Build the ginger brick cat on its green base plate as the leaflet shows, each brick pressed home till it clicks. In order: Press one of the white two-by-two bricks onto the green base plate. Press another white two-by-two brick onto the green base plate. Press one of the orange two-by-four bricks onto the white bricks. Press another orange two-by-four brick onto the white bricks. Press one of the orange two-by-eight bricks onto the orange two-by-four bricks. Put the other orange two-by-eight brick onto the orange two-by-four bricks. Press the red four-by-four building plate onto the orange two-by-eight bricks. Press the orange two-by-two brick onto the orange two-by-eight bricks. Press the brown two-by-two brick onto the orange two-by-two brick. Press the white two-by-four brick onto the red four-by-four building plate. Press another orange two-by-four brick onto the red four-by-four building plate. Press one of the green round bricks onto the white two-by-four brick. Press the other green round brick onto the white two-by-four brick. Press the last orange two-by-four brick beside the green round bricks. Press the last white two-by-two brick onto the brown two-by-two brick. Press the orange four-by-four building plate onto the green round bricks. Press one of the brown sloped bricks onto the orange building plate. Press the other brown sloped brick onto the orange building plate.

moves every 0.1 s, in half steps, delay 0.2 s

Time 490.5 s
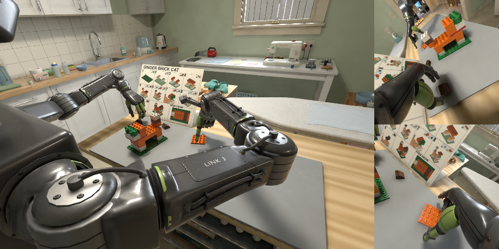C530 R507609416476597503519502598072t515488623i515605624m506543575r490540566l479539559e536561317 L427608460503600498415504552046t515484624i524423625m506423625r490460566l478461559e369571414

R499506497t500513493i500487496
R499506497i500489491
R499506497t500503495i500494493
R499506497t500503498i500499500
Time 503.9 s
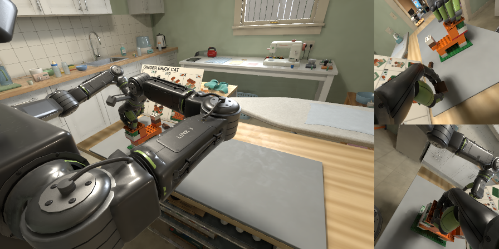C530 R438593403500600499424501565000t519540602i519557603m507543569r490540561l479540555e516553342 L427603461503600497415504552025t515475624i523435626m506435625r490458556l478458551e370568415

R503476502t499489503i498509503m500501504
R508482510r500500502
R518492520i499504501m500500502r500500502l500500502
R526500525t500500501i500500501m500499503r500500503l500499503
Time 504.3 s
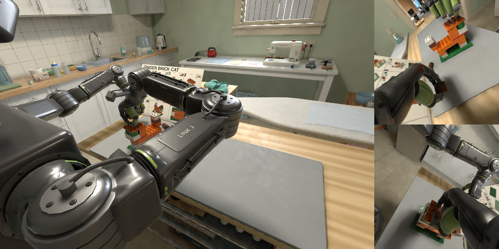C530 R439589403500600499424501566004t518533605i518561607m506544570r490540562l479540556e516551342 L427602461503600498415504552025t515475624i523435626m506435625r490458556l478458551e370568415

R521506519t500504499i500496499m500499501r500500502
R512510511t500501500i500499500m500500501r500500502
R503512502t500505498i501495498m500500499r500500499l501501499e501504498
R501514498t500499501i500500501m500500501r500500501l501500500e502504501
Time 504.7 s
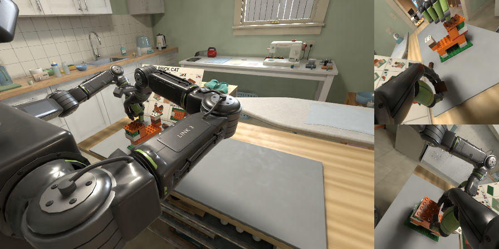C530 R444589408501600499424501565008t518530606i518564608m506543574r490540565l478539559e516552342 L427603461503600497415504552025t515475624i523435626m506435625r490458556l478458551e370568415

R502514497e500506500 Lt503462484r500499500
R501516496l500500501
R501522496
R502532497i499503502
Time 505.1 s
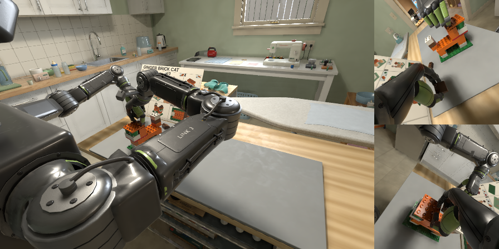C530 R444591409500600499424501565005t518533605i518561607m506543574r490540566l479539559e516553342 L427603461503600497415504552025t514475624i523435626m506435625r490457556l478458551e370568415

R502538497t500498503
R501542496t500497504i499504503
R501540496t500497504
R501538496
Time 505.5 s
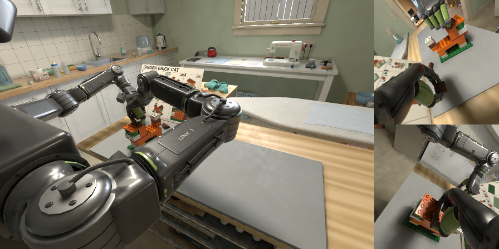C530 R444593409500600500425500566005t517532603i518561605m506543574r490540566l479539560e516554342 L427602460503600498415504552025t514475624i523435626m506435625r490457556l478458551e370568415

R501528496t501501503i500500502m500500499r500500499l500500499
R501518496t501504501i501496500m500500497r500500497l500500497
R501504496t501508500i501493499l501500497
R501492496t501507500
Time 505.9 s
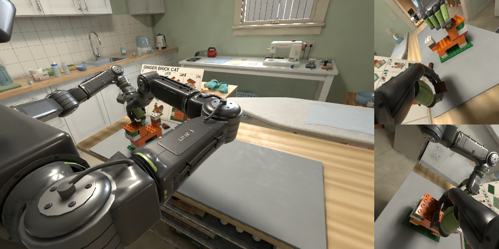C530 R444593409500600501425499566005t517533603i518562605m506543574r490540566l479539559e516554342 L427603460503600498415504552025t514475624i523435626m506435625r490457556l478458551e370568415

R499480494t500502501i500498500l501500500
R499472494t499494502i499505502m500500502r500500502l500500502
R497476491t499489503i498509503
R491484484m500500502
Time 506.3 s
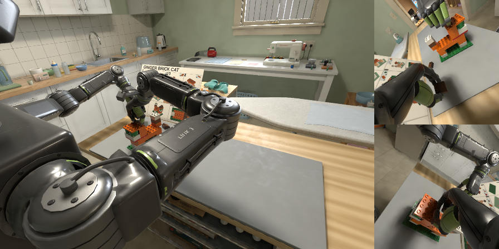C530 R444591409501600499424501566000t519539603i519556604m507543571r490540563l479539557e516553342 L427603461503600497415504552025t514475624i523435626m506435625r490457556l478458551e370568415

R483492476r500500501l500500501
R476498469t500500501i500500501l500500501e501490498
R479508474t500504499i500497499
R490514483t500501500i500500501
